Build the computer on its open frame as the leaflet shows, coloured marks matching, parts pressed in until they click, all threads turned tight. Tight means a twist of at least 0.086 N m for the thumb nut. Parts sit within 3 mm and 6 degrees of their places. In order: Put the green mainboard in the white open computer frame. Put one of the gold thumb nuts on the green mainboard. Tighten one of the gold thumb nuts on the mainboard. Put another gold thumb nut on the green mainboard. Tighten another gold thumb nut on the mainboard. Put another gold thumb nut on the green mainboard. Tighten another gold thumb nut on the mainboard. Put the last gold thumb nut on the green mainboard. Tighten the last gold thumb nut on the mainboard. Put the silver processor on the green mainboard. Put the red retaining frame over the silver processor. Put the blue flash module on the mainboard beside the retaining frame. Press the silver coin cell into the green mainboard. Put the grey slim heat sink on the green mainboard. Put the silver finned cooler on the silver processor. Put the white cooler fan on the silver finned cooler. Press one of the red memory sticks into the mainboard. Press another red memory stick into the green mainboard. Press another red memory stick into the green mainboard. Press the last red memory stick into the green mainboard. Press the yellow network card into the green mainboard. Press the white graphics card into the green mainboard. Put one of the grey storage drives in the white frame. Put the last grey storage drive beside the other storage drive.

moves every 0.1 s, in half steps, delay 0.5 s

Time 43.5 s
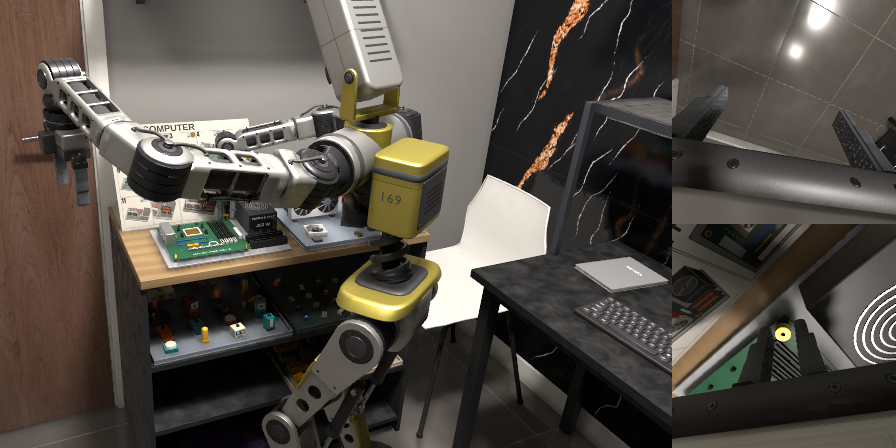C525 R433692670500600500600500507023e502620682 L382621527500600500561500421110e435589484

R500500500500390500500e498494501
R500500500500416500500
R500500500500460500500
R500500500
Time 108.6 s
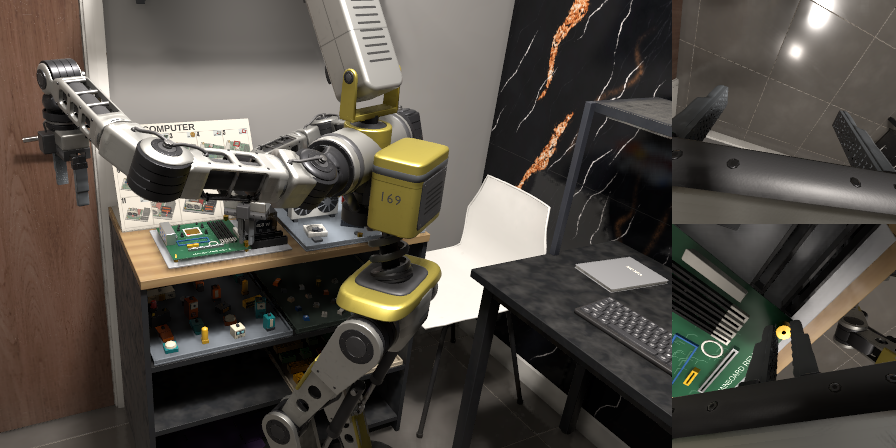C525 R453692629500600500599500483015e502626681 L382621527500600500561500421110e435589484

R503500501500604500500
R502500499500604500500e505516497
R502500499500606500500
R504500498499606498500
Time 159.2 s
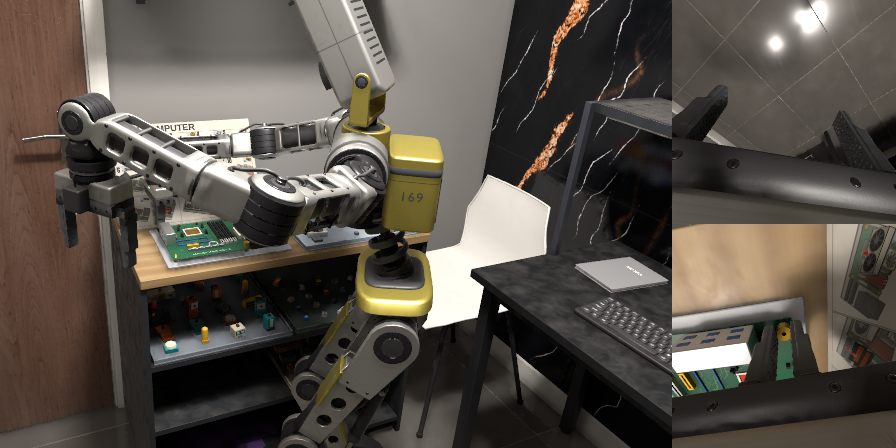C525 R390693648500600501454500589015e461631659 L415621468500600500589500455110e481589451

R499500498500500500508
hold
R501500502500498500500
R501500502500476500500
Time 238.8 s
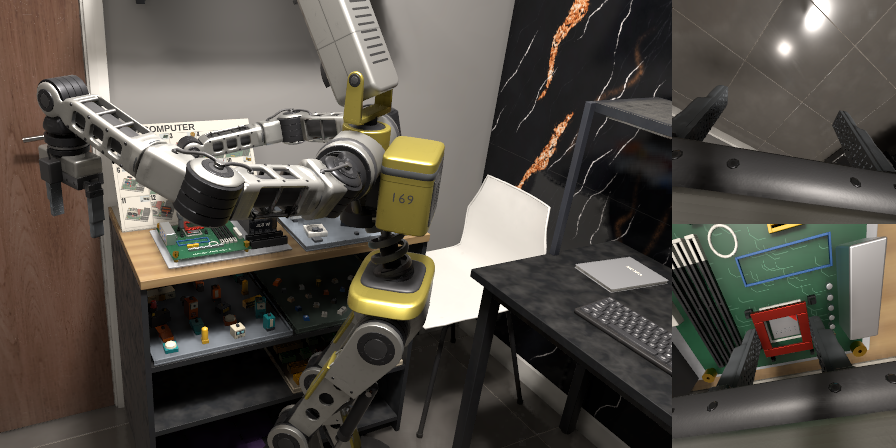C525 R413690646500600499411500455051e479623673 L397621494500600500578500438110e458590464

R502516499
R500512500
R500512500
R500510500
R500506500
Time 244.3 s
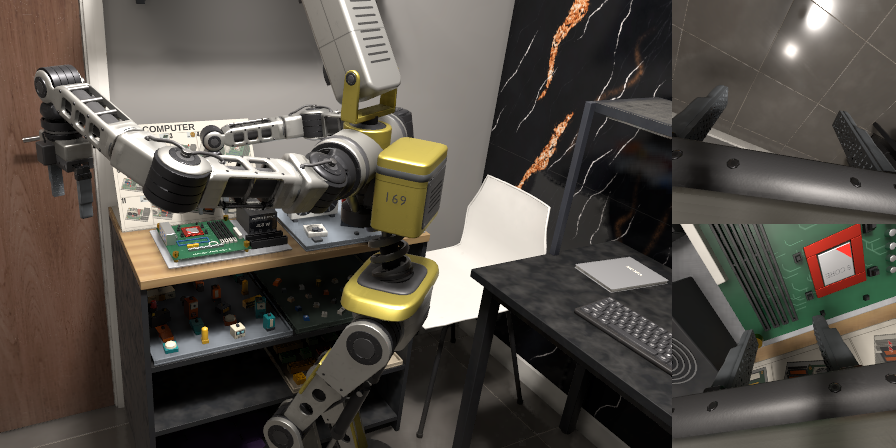C525 R425686662500600500405500469058e494621681 L387621513500600500569500428110e444590475

R603480526499528498500
R603484526499528498500e601478531
R605484525499528498500e604476523
R605484525499528498507
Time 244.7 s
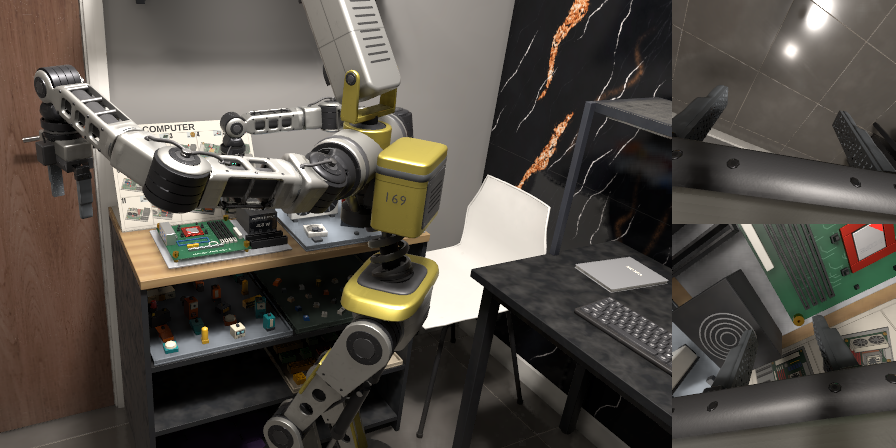C525 R440676666499600500401499483058e506617690 L387621513500600500569500428110e444590475

R604484528499528498500
R604488528499526498513
R606492527499526498500
R606496527499528498507
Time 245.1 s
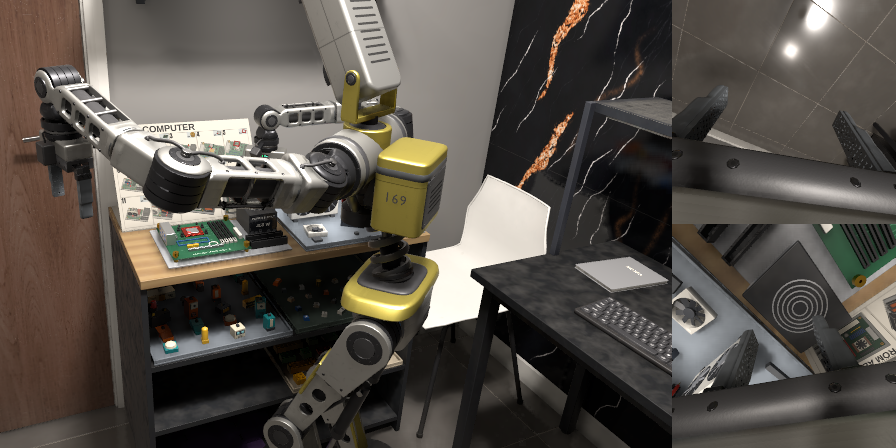C525 R463671672499600500400499504058e527614699 L387621513500600500569500428110e444590475

R604498528499528498500
R603500526499528498507
R605502525500528500500
R605504525500528500505
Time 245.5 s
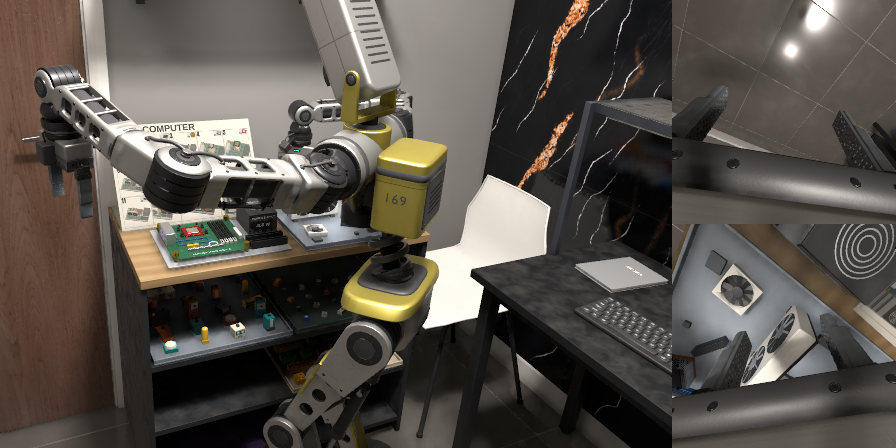C525 R483668677499600500403499522073e551610700 L387621513500600500569500428110e444590475

R603510526499528498500
R601518527499526498500e575476423
R599526526501526497500e565482424
R599534526502526499500e550484430
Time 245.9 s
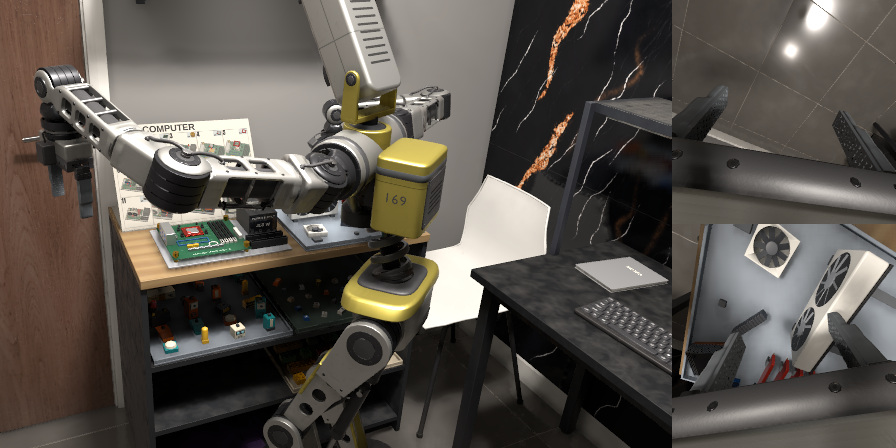C525 R506668683500600500410500543087e577604692 L387621513500600500569500428110e444590475

R598540524500526500500e541486434
R595542523500526500500e530488444
R588548523499524498500e520496460
R575552520500520500500e511502477
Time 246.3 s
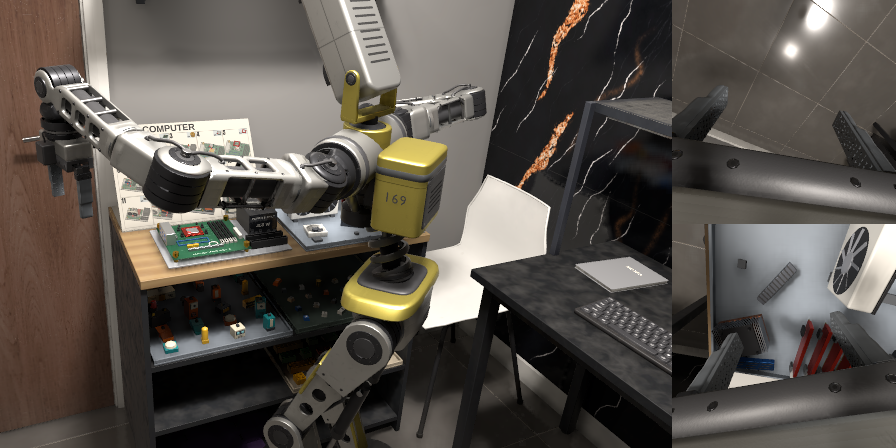C525 R531671690500600500422500563092e598598676 L387621513500600500569500428110e444590475

R552552514502514499500e504508494
R530542507502508499500e499512503
R511524503
R503508501
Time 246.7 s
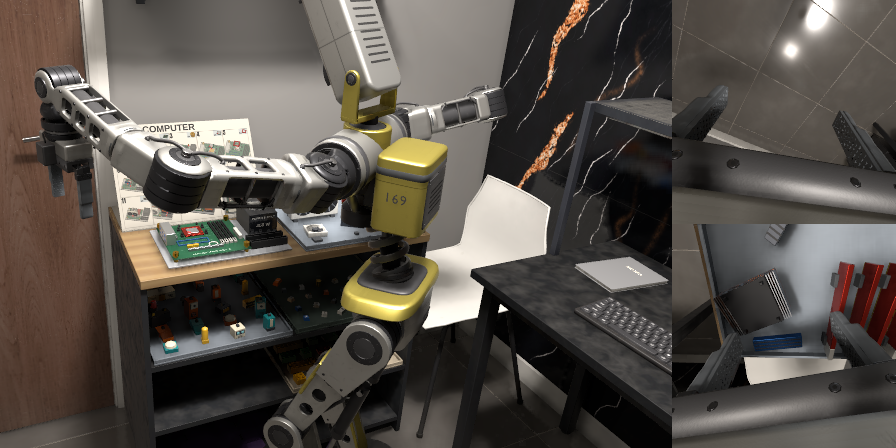C525 R553680695500600500436500577092e607595661 L387621513500600500569500428110e444590475

hold
hold
R500516500
R500532500499502498500
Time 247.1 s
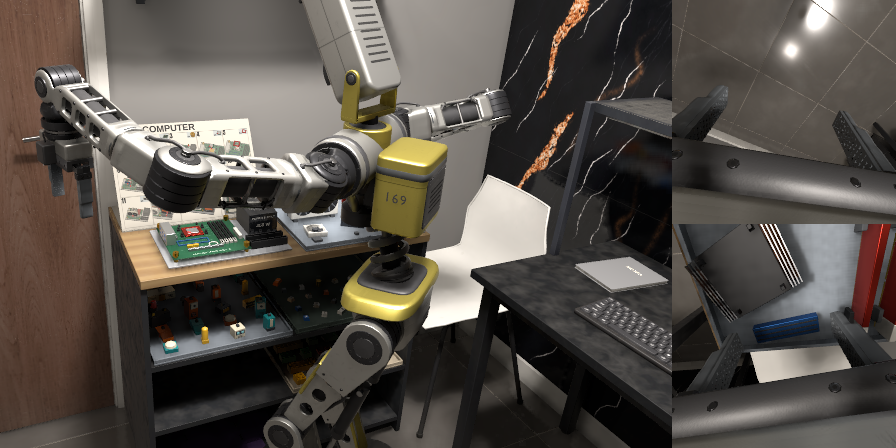C525 R563690698500600500443500582092e609596658 L387621513500600500569500428110e444590475

R498536501
R498530501
R500516500
hold
hold
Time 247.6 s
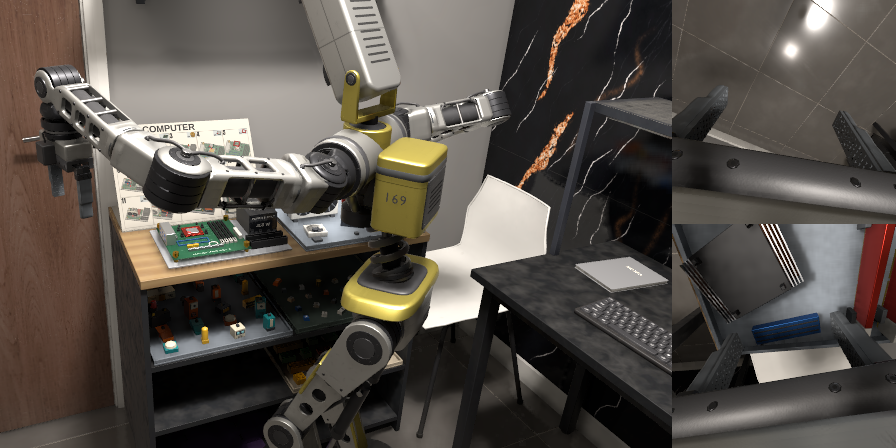C525 R563692698500600500443500582092e609597659 L387621513500600500569500428110e444590475

R500500500500500500460
R500500500500500500460
R500500500500500500460
R500500500500500500490
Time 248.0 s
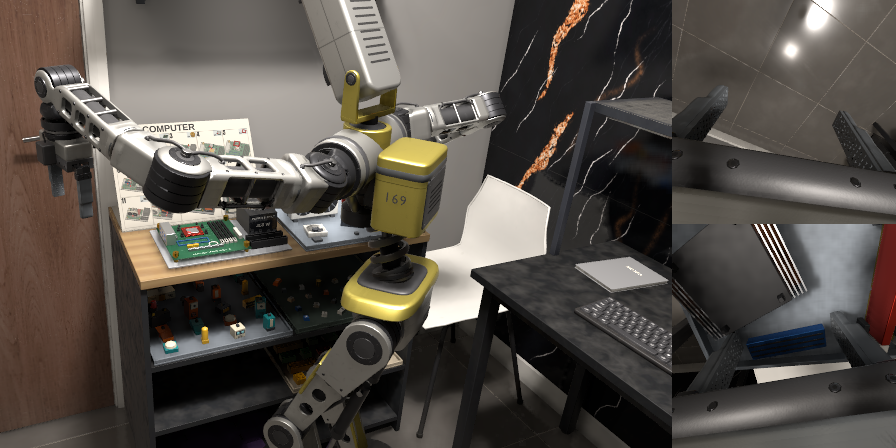C525 R563698698501600500444501583092e607599663 L387621513500600500569500428110e444590475

R500498500500500500490
R500488500500500500490
R502480499
R502478499
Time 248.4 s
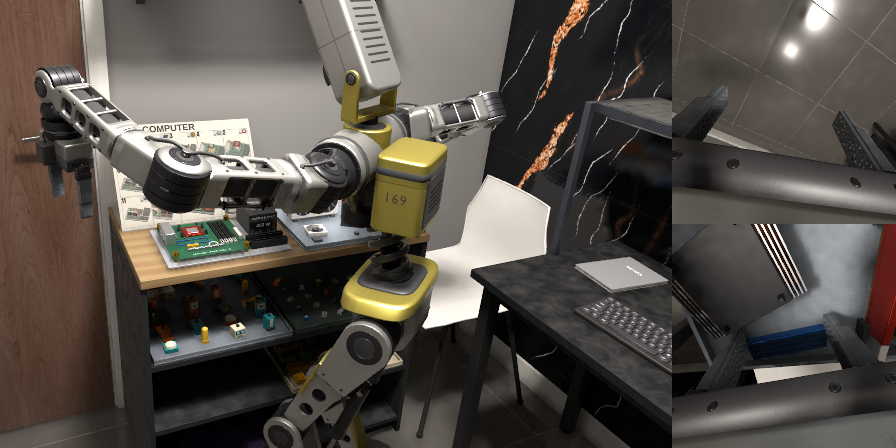C525 R563698698501600500444501583079e607599663 L387621513500600500569500428110e444590475

R498480501
R500488500
R500496500
hold
hold
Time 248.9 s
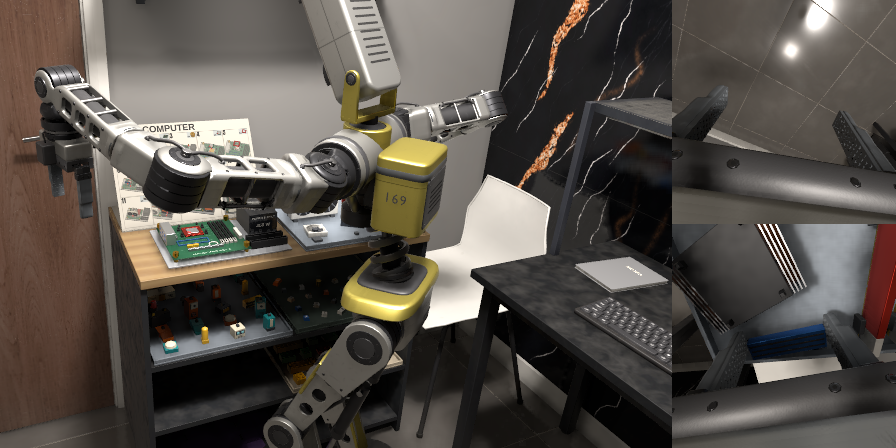C525 R563695698501600500444501583079e607598662 L387621513500600500569500428110e444590475

R493476499500498500500e507500487
R482452496500496500500
R461442490500490500500
R440446488500484500500
R422454484500480500500
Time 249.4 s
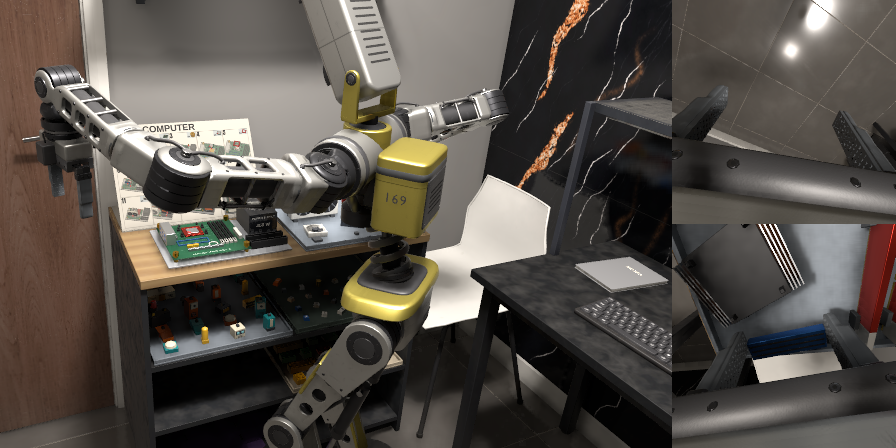C525 R563693698501600500444501583079e608596661 L387621513500600500569500428110e444590475

R411460476500478500500
R408464473500476500500e471516553
R407468471498474501500e461524560
R405470468498474501500
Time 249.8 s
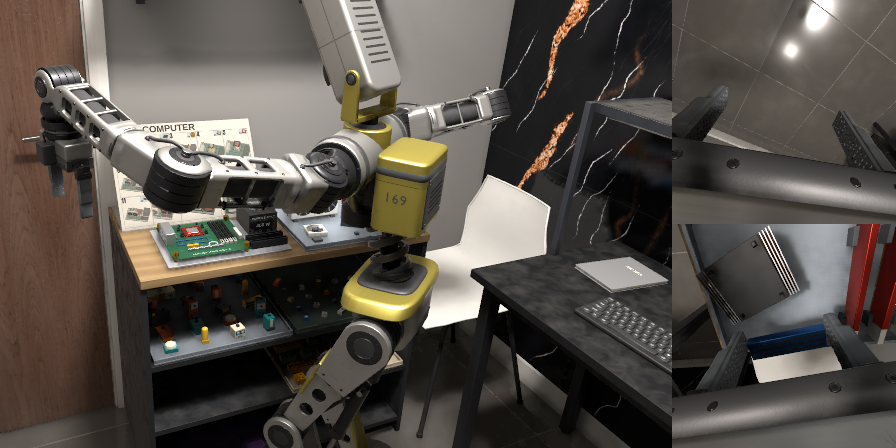C525 R558684697501600500441500581079e608595659 L387621513500600500569500428110e444590475

R405474463500474500500
R404482461501474502500
R405490459499474503500
R406496456498474501500
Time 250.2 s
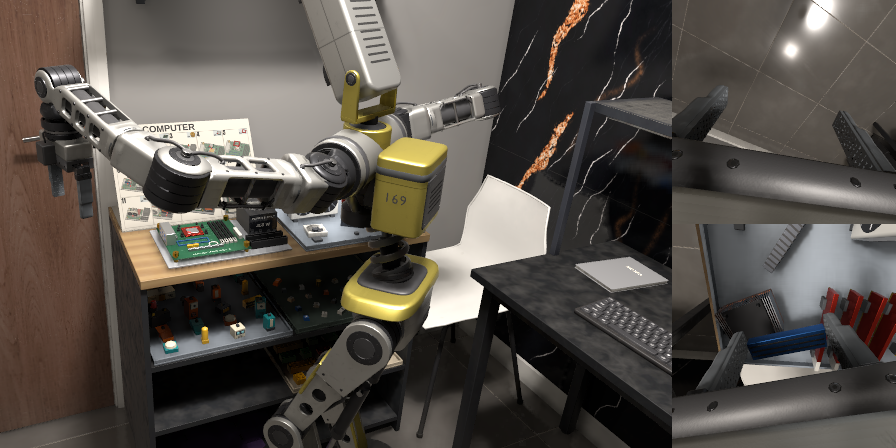C525 R540675692501600500428500570079e603596668 L387621513500600500569500428110e444590475

R408500455500474500500
R407502453500472500500
R408502452501472502500e380522538
R409506450501474502500
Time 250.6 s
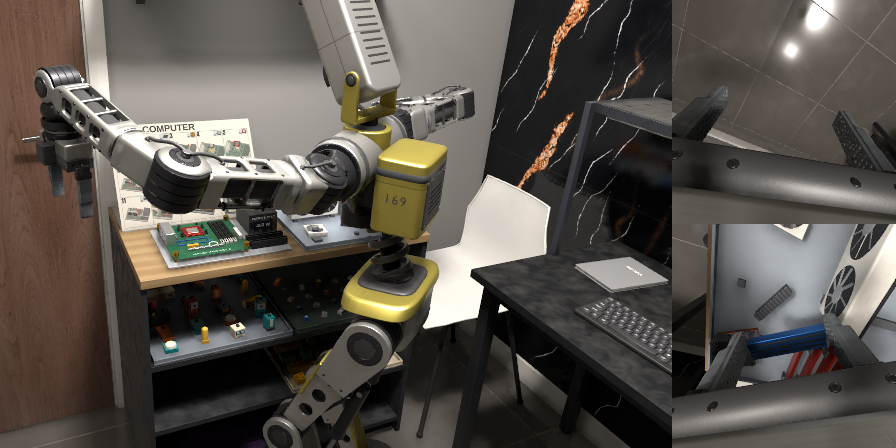C525 R519669684501600500416500554079e589601684 L387621513500600500569500428110e444590475

R409508450499474503500
R411512449498474501500
R411512449500474500500
R410512447500472500500
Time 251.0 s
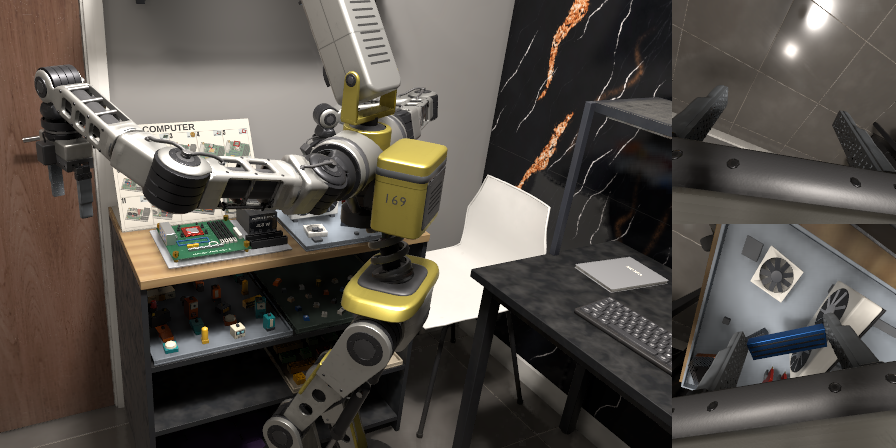C525 R501669675501600500407501538079e566608697 L387621513500600500569500428110e444590475

R410512447499472503500
R411514449499474503500e400510468
R413514448500474500500e404506461
R411512449501474502500e409508454
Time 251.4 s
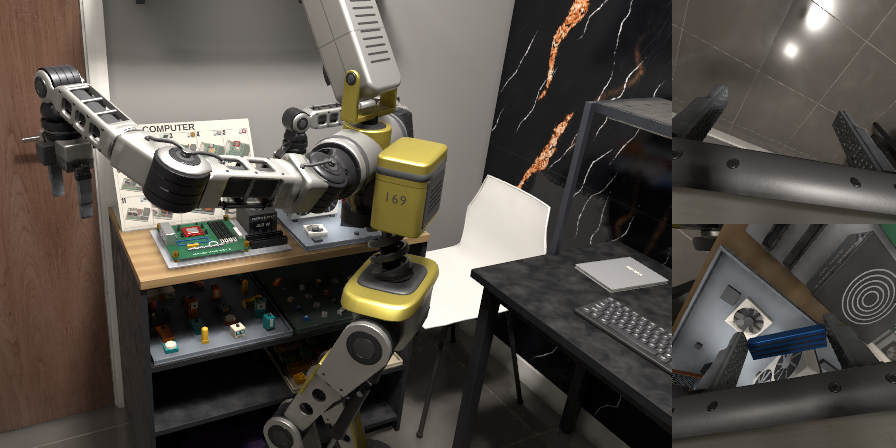C525 R478671663500600500401500516079e539612700 L387621513500600500569500428110e444590475

R409512450501474502500e416508449
R409512450499474503500e419506442
R409512450499474503500
R412514455498474501500
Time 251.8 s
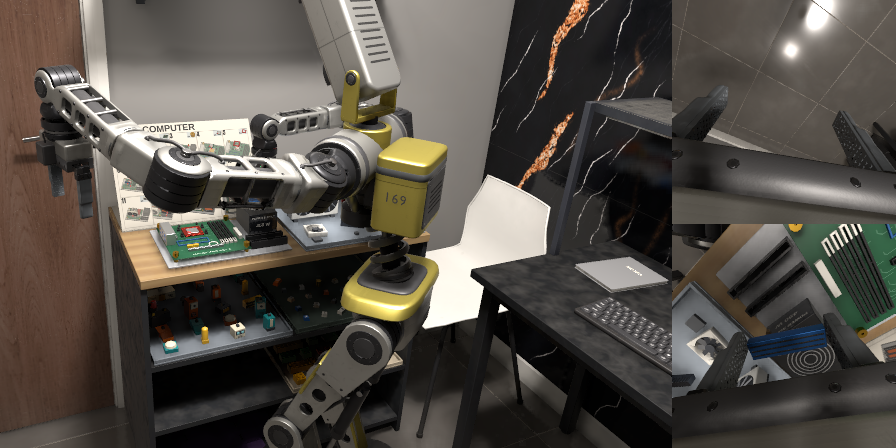C525 R458674651500600500400500495079e515616695 L387621513500600500569500428110e444590475

R419520460500476500500
R437530469501482502500
R455540478499486503500
R473546491499492503500
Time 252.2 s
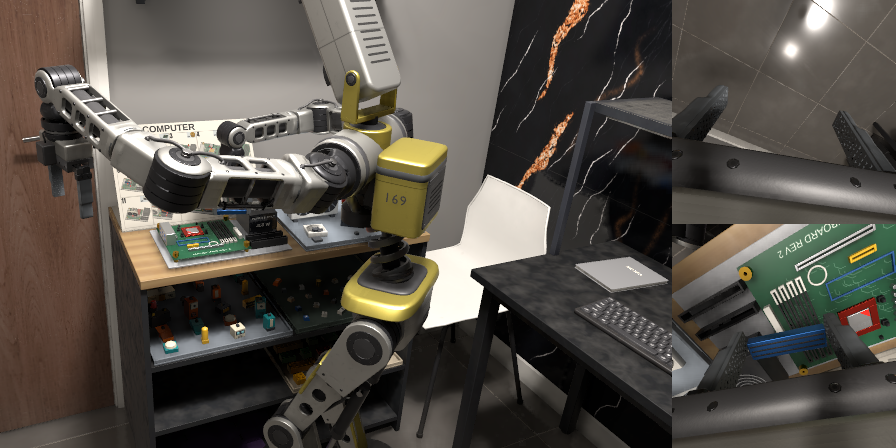C525 R438677639500600500403500475079e495618683 L387621513500600500569500428110e444590475

R487544497
R497528499
hold
hold
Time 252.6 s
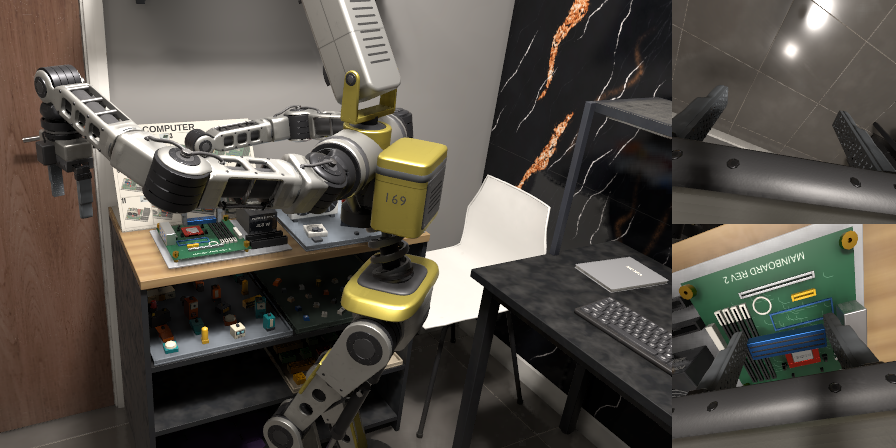C525 R421681630501600500409501459079e482620668 L387621513500600500569500428110e444590475

hold
R501508502502500499500
R503516501
R502516499
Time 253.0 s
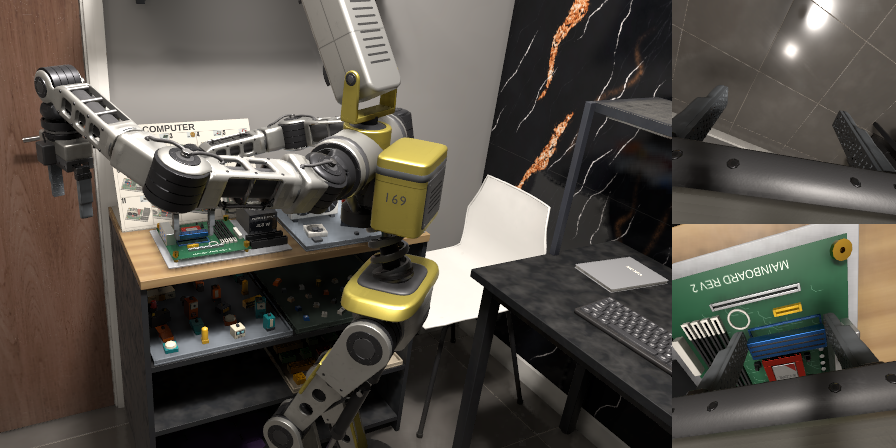C525 R418690628500600500411500455079e480624663 L387621513500600500569500428110e444590475

R500512500
R500510500
R500510500
hold
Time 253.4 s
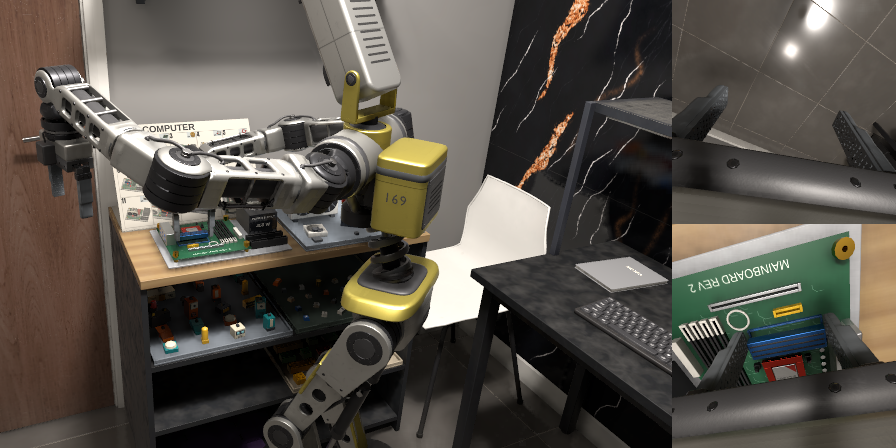C525 R418691628500600500411500455079e480625663 L387621513500600500569500428110e444590475

hold
hold
R501508502
R501512502
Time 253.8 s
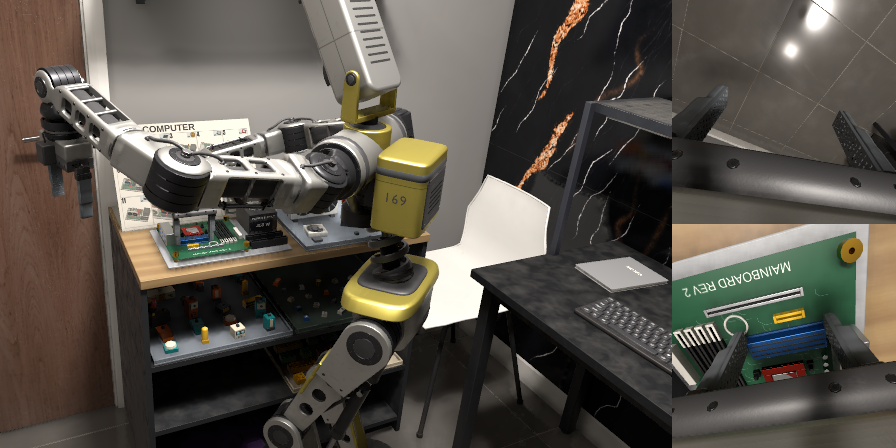C525 R418694628500600500410500455079e480626662 L387621513500600500569500428110e444590475

R501518502
R500522500
R501524502
R501524502
R501524502
hold
R501516502
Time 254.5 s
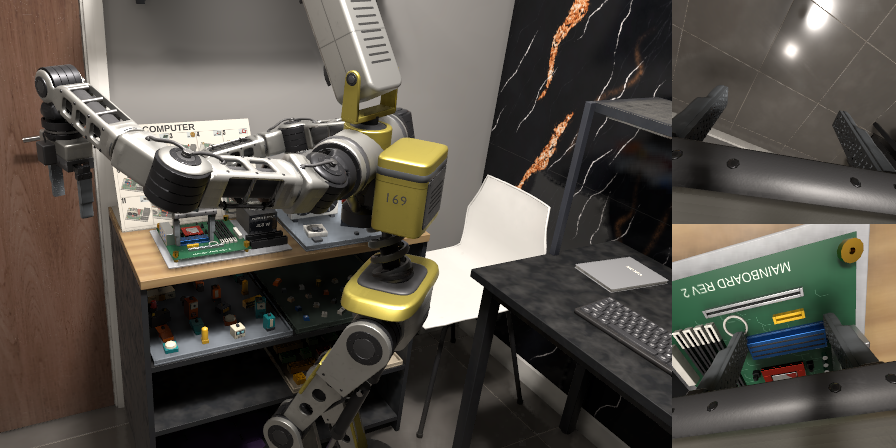C525 R418694628500600501410500455079e480627662 L388621513500600500569500428110e444590475

R501510502e498496501
R501504502
R501498502
R501496502
R501494502
R500492500
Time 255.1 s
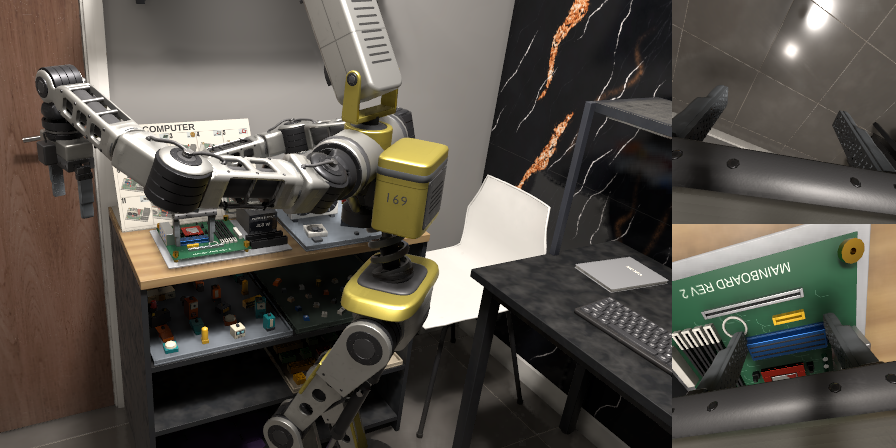C525 R418694628500600501410500455079e480627662 L388621513500600500569500428110e444590475

hold
hold
R501492502500500500510
R501492502500500500507
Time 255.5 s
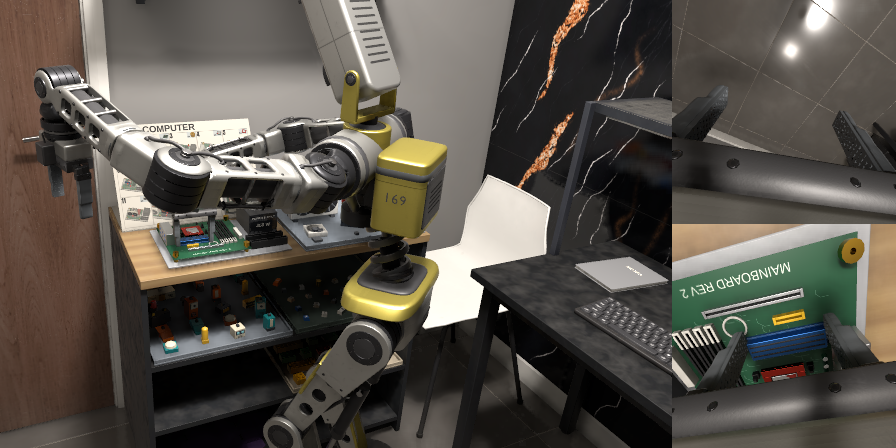C525 R418694628500600500410500455079e480626662 L387621513500600500569500428110e444590475

hold
R500502500
R500490500
R503464501
R509444509
R518444518
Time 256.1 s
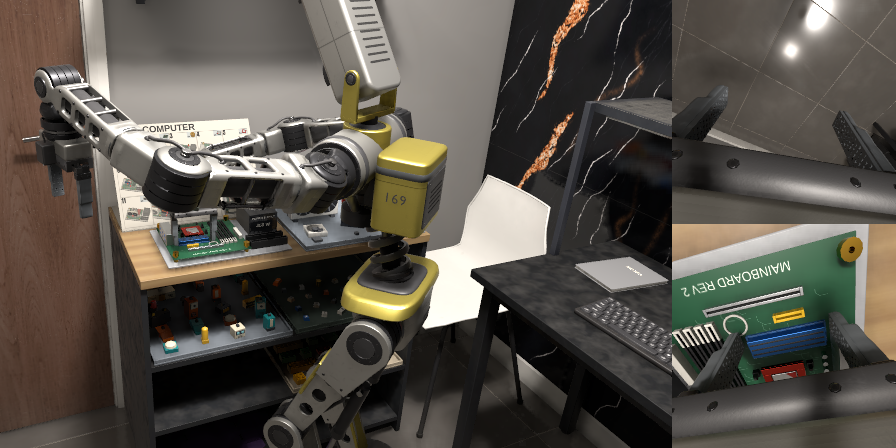C525 R418693628499600500410500455089e480625663 L387621513500600500569500428110e444590475

R532452533
R552464550
R567474565e559482571
R573480568499498498500e567482569
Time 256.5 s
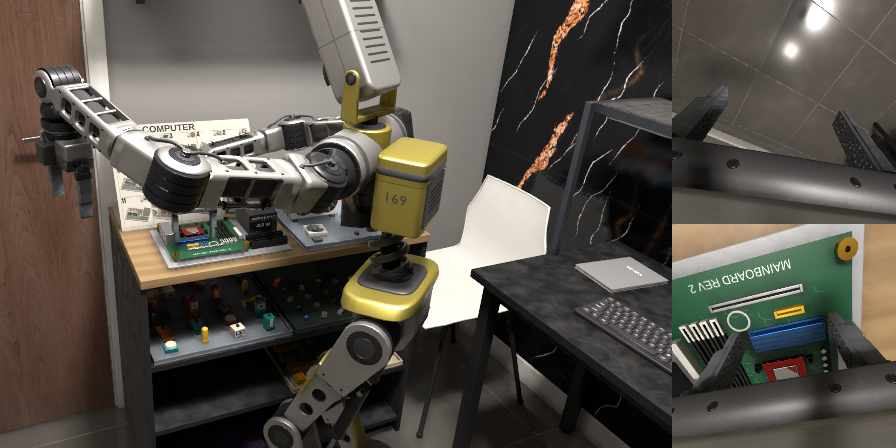C525 R418689629500600500410500456086e480624664 L387621513500600500569500428110e444590475

R574482570
R575482572
R576482574
R575482572
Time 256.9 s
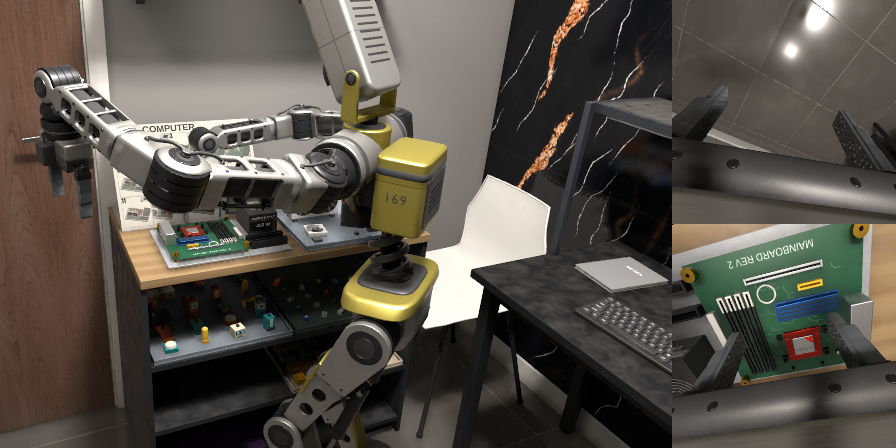C525 R425679636499600500410500455086e487619674 L387621513500600500569500428110e444590475

R574482570501500497495
R574482570
R573484573500500500490e594478526
R576488574
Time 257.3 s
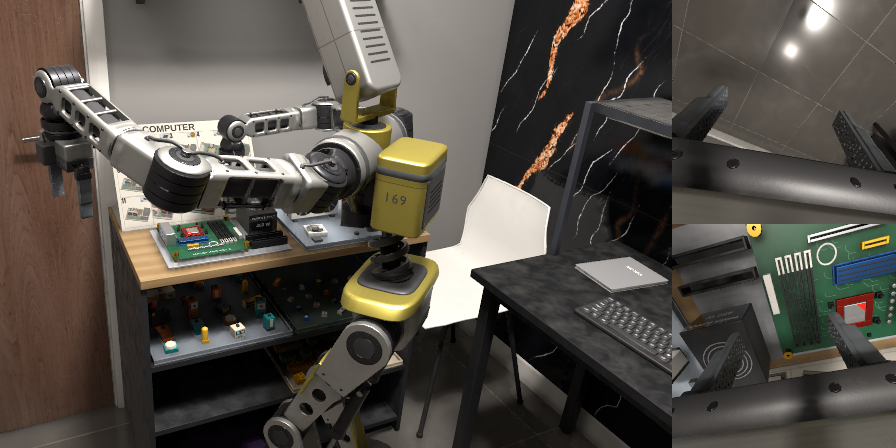C525 R441674651500600500411500455086e503616689 L387621513500600500569500428110e444590475

R575490572499500498490
R575494572
R575498572500500500490
R576500574
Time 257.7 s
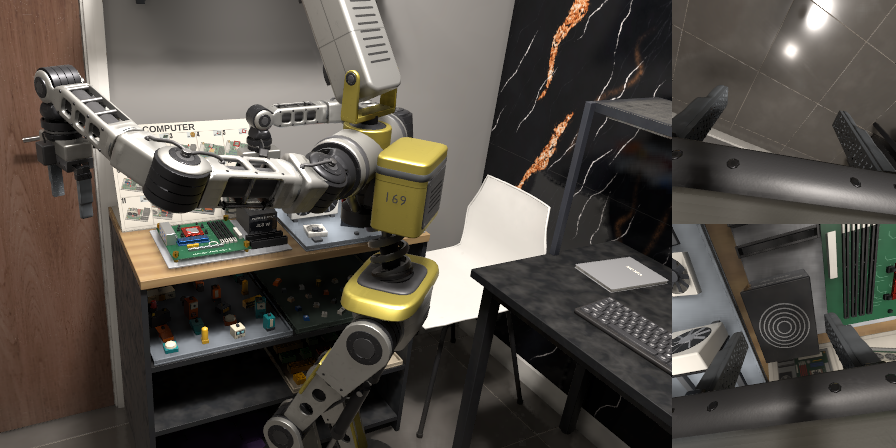C525 R458670667500600500411500455081e523613698 L387621513500600500569500428110e444590475

R576502574502500499490
R575506572
R573512573499500498491
R573520573
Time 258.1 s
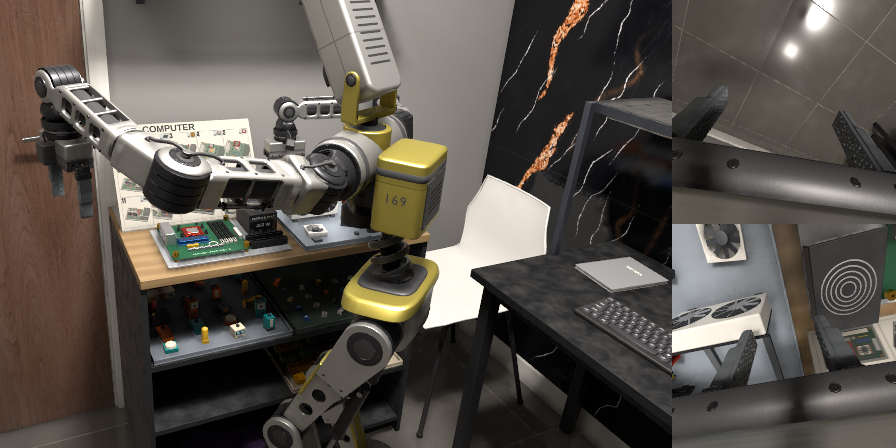C525 R474668684500600500411500455061e544610701 L387621513500600500569500428110e444590475

R574524570
R574526570
R574528570
R571528569
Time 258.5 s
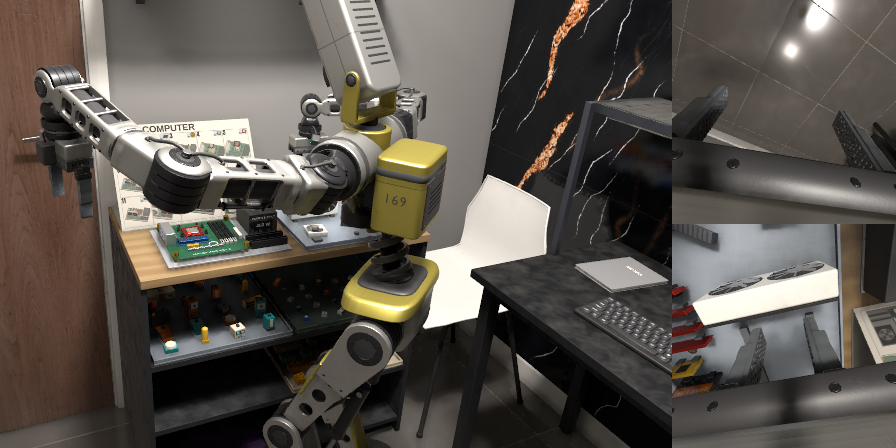C525 R491668700500600500411500454041e563608698 L387621513500600500569500428110e444590475

R570530567
R567534565
R556530557
R543524541
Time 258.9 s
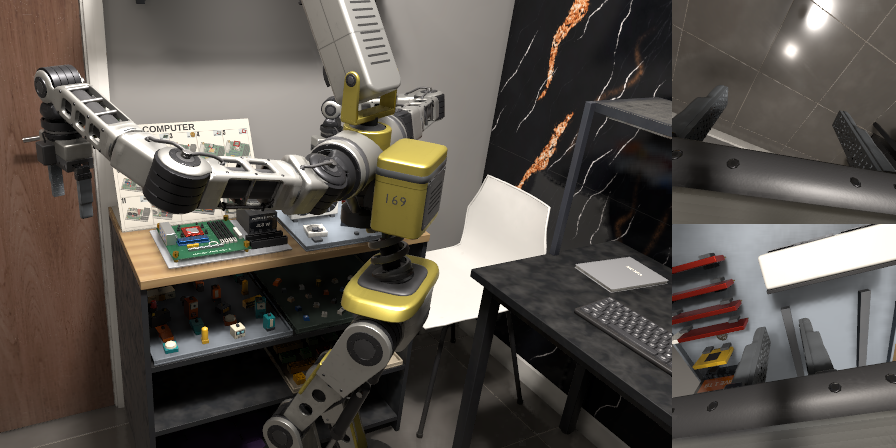C525 R505672714500600500411500454032e574606694 L387621513500600500569500428110e444590475

R526514525
R513506512
hold
hold
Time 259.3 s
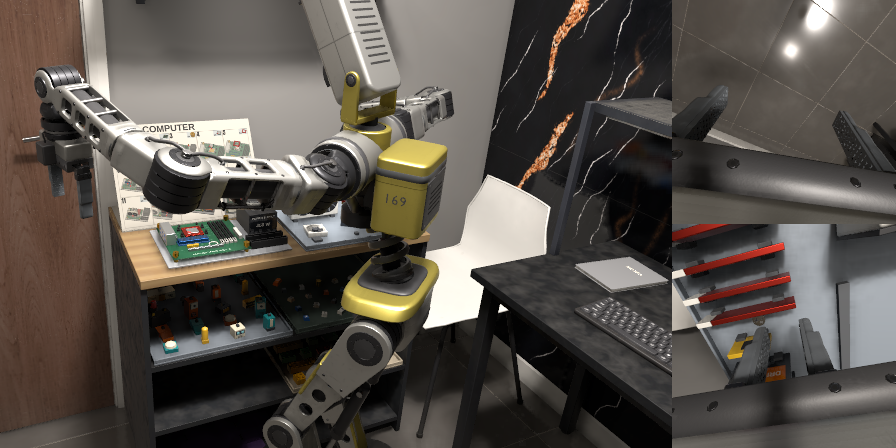C525 R521679729500600500411500454032e579604691 L387621513500600500569500428110e444590475

hold
hold
R499522498
R499542498
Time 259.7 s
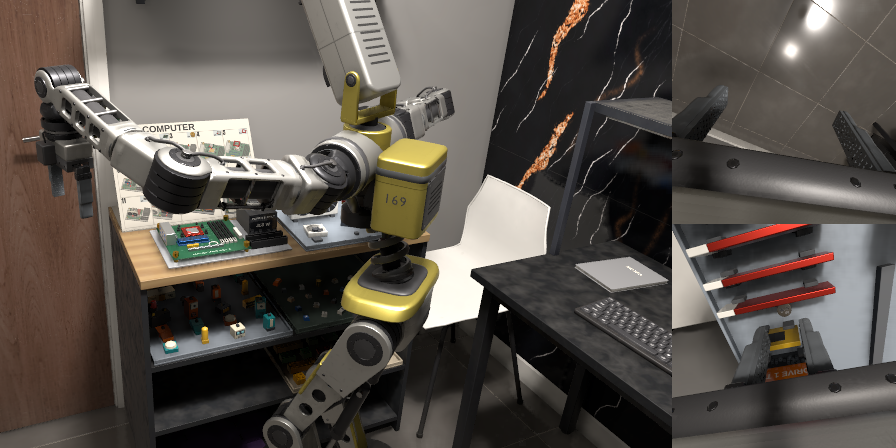C525 R529684737500600500411500454032e579604691 L387621513500600500569500428110e444590475

R498552501
R498554501501500502500
R500548500
R500534500
R500518500
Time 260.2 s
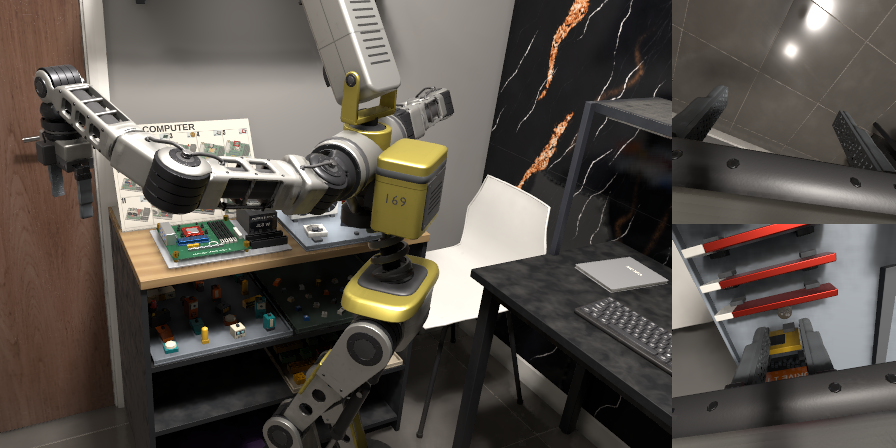C525 R529687737500600500411500454032e578604692 L387621513500600500569500428110e444590475

hold
hold
hold
R500500500502500499497
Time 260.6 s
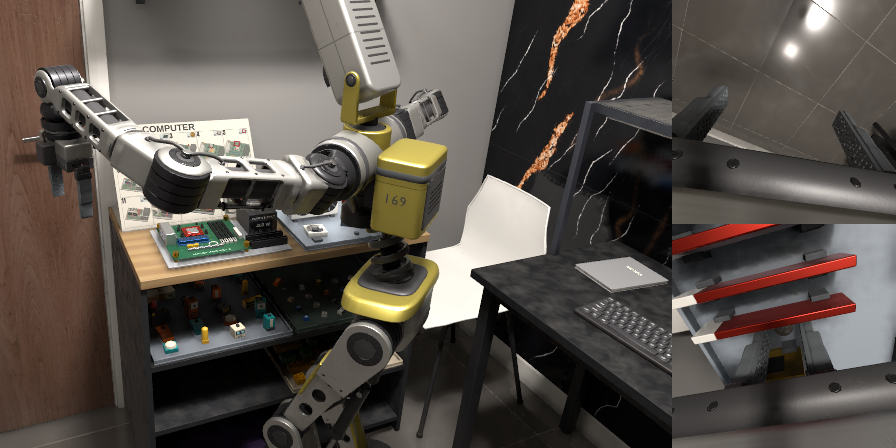C525 R529698737500600500411500455032e574606694 L387621513500600500569500428110e444590475

R500500500502500499496
hold
R500500500500500500497
hold
R500500500498500501497
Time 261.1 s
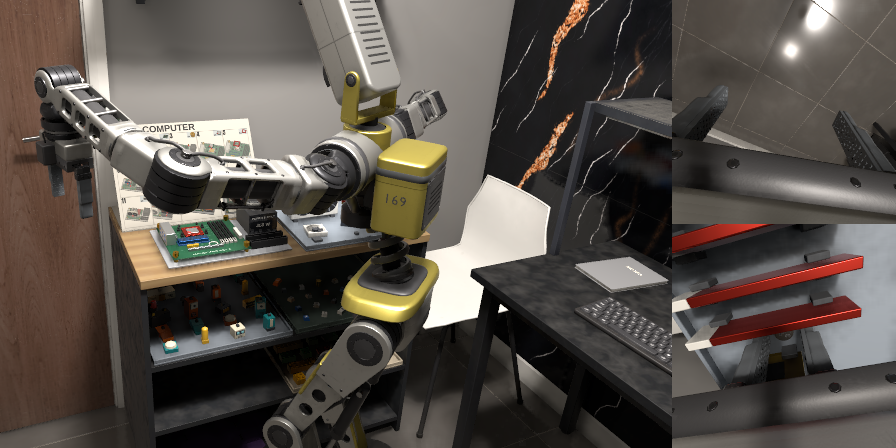C525 R529699737500600500411500455032e573607694 L387621513500600500569500428110e444590475

hold
R500500500500500500497
hold
R500500500500500500497
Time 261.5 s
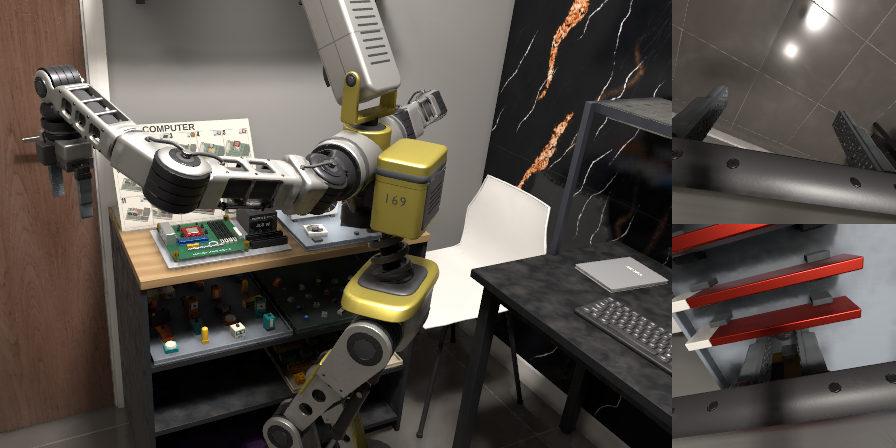C525 R529699737500600501411501454025e574607694 L387621513500600500569500428110e444590475

hold
hold
R500494500500500500496
R500484500500500500509
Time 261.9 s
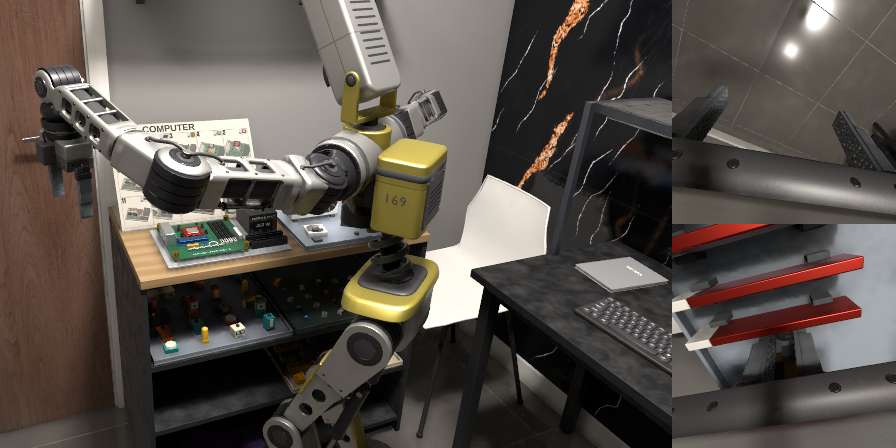C525 R529699737500600501411500454019e573607694 L387621513500600500569500428110e444590475

R500478500
R500478500
R500484500
hold
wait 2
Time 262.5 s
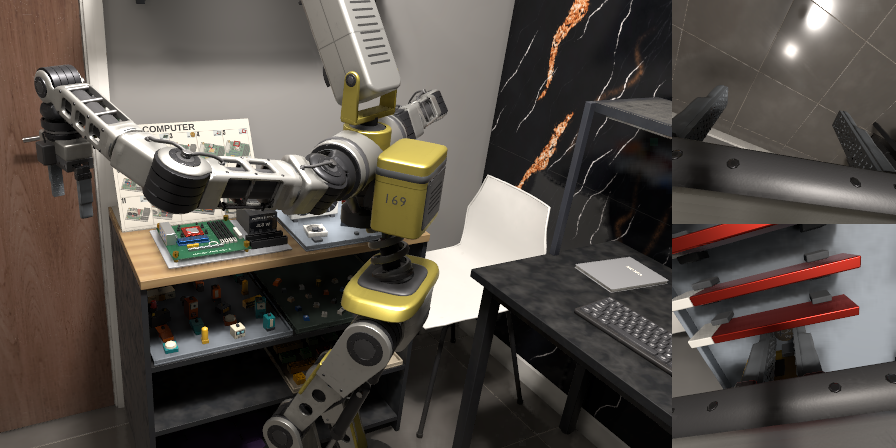C525 R529697737500600500411500454019e574606694 L387621513500600500569500428110e444590475

R496474497
R492446493
R484438481
R470444468
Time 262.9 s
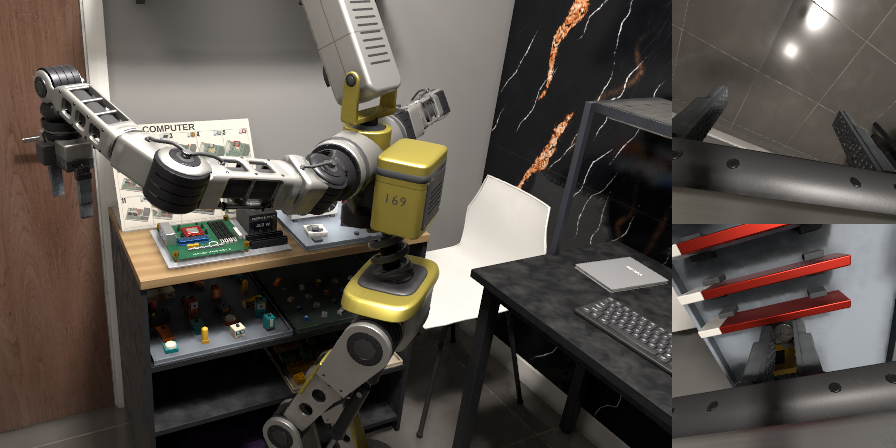C525 R529694737500600500411500455019e575606693 L387621513500600500569500428110e444590475

R451452449
R439458432
R431464427
R430466428
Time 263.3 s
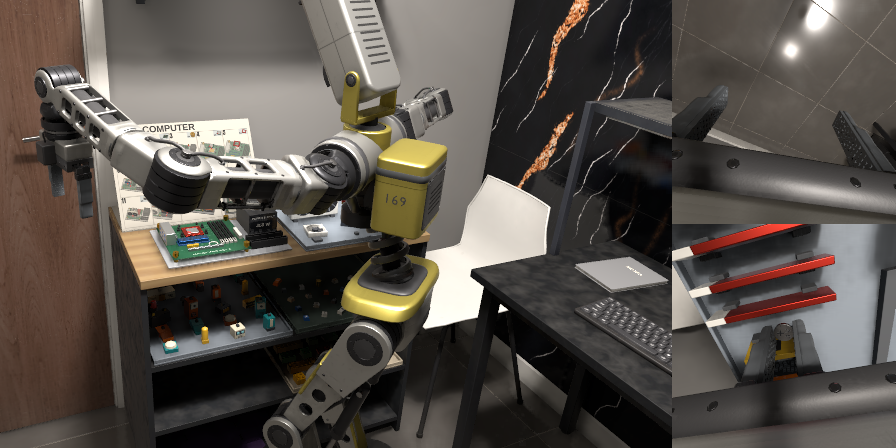C525 R528686736500600501411500455019e578604692 L387621513500600500569500428110e444590475

R429468426
R430470424
R430476424
R428484425e442514523
